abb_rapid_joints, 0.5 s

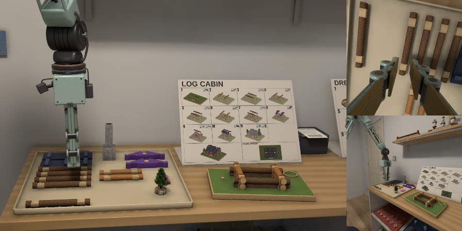R joints 22 21 127 -3 31 68, 550 -217 918, 0 -2 -100, 100 3 0, 26. Torso joints 18. Base. Camera -665 -278 1355, 95 -17 -25, -17 -98 3
MoveAbsJ [21.9,21.4,127.4,-2.6,30.9,68.5], vmax, fine, tool0;
g_MoveTo 26.3;
Set_torso [18.1];
Set_base [0.0,0.0,0.0];

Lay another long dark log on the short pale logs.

MoveAbsJ [19.3,23.1,129.4,-0.1,27.3,71.5], vmax, fine, tool0;
Set_base [0.0,-0.1,0.0];
